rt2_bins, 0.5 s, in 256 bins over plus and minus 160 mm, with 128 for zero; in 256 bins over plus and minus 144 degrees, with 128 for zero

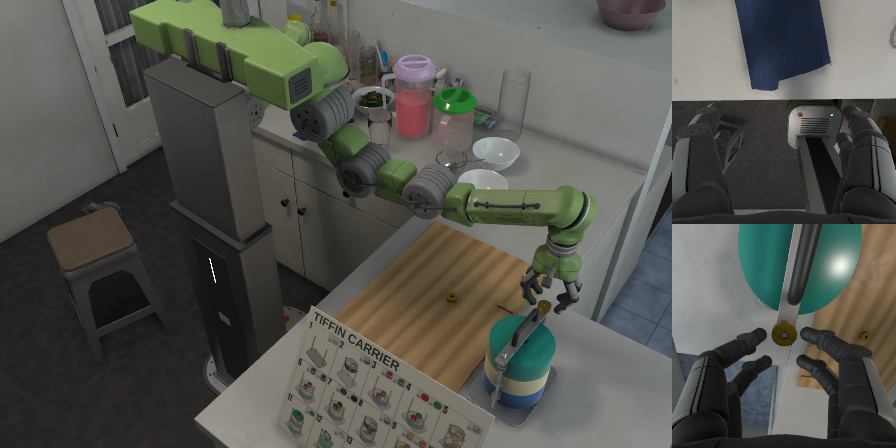R 148 -777 203, 0 0 -100, -22 98 0, 37, tips 19 -26 147, 18 26 146, -18 23 146, -18 -23 146. L 459 263 151, 0 0 -100, 0 -100 0, 126, tips 18 74 147, 18 -74 147, -18 -74 147, -18 74 147. Base. Camera -818 -1088 1253, 54 52 -66, 66 -75 -5

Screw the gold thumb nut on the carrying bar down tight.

0 128 128 128 128 128 128 219 128 132 128 128 121 128 128 122 128 128 134 128 128 128 128 128 128 128 0 128 128 128 128 128 128 128 128 128 128 128 128 128 128 128
